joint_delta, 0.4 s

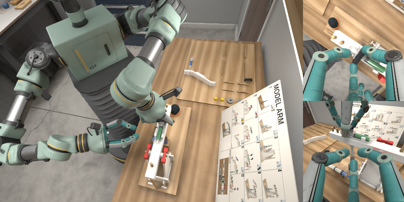R joints 64 49 -62 114 -82 35 -98, 513 -40 240, 27 94 -22, 80 -35 -49, 20, tips 0 -18 146, 15 9 147, -16 9 147. L joints 121 5 -115 71 -102 122 31, 521 71 262, -8 30 -95, 96 27 1, 31, tips 0 27 146, 13 -8 142, -24 -14 146. Torso joints 361. Base. Camera 814 -60 799, -55 20 -81, 51 85 -13

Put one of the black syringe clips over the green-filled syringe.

R500500500500500500500499t500501500i500500500m500500500 L492505498474512508471485t500491497i500500500m507511496 B500500500
